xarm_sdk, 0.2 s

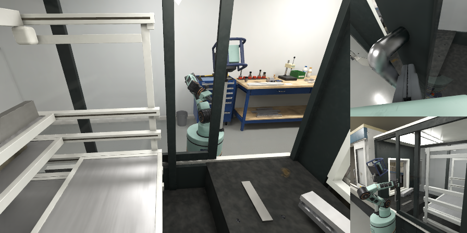R 260 -4 485, 71 60 -37, 64 -77 0, 0. Camera 1384 -370 939, -90 6 -43, 7 100 -1
arm.set_servo_cartesian([260.0, -3.6, 485.4, 179.9, -68.2, 40.1])
arm.set_gripper_position(0)

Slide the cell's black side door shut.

arm.set_servo_cartesian([256.9, 69.5, 489.4, 180.0, -68.2, 46.1])
